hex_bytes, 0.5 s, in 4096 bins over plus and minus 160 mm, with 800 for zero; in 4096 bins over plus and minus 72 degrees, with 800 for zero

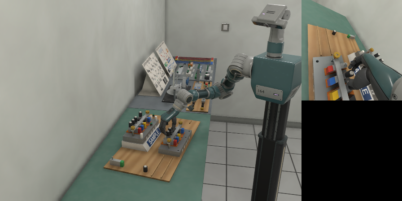R 91 860 1634, -4 100 0, -91 -3 -41, 29, tips 15 25 125, 24 68 126, 6 69 126, -10 41 65, -21 40 59. Base. Camera 959, 0 38 93, 100 1 0

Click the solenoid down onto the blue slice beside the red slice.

7FF8026DA837816801D6A7FE85B8007FF7AF8008007B280080A7F38108087F980D800800800
